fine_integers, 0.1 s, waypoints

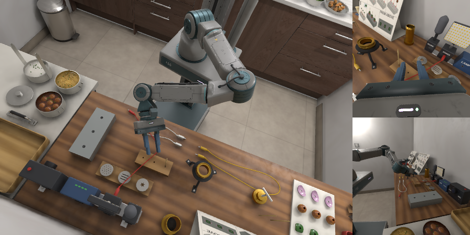R 611 135 115, 63 62 -47, 76 -61 20, 30. Base. Camera 842 254 881, -46 -14 -88, -51 85 14
61089,13516,11513,-21614,-12044,-14338,3019,0,0,0

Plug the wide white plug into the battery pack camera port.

59029,14024,11119,-20709,-13255,-13973,3019,3,-2,-3
